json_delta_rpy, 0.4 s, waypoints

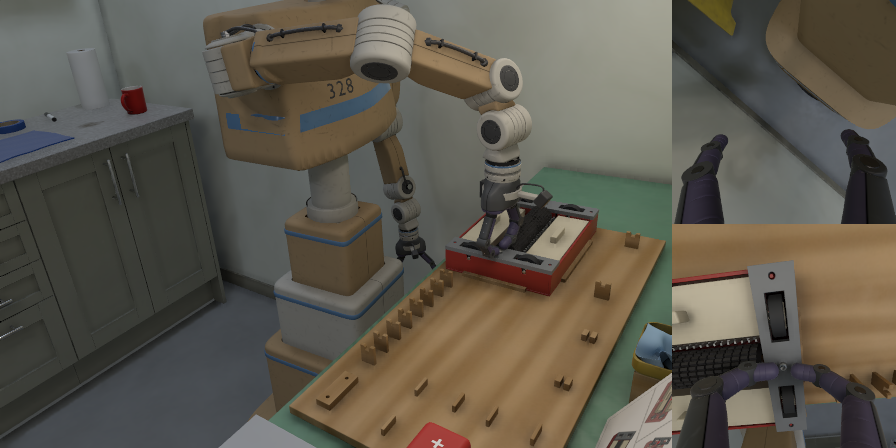R 463 -133 888, 0 0 -100, -22 -97 0, 12, tips 0 -14 129, 0 15 131. L 47 333 463, 9 0 -100, -76 -65 -6, 126, tips 0 75 146, 0 -74 147. Base. Camera 754 -1030 1409, -53 73 -43, 83 55 -9

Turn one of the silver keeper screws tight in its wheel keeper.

{"right": {"position": {"x": -0.3, "y": 0.5, "z": -1.6}, "rotation": {"roll": 0.0, "pitch": 0.1, "yaw": 50.3}, "grip": 0.11, "thumb": {"thumb_x": 0.0, "thumb_y": -2.4, "thumb_z": 1.3}, "index": {"index_x": 0.0, "index_y": 0.8, "index_z": 0.1}}, "left": {"position": {"x": 0.0, "y": 0.1, "z": -0.3}, "thumb": {"thumb_x": 0.0, "thumb_y": 0.1, "thumb_z": 0.0}, "index": {"index_x": 0.0, "index_y": -0.1, "index_z": 0.0}}}
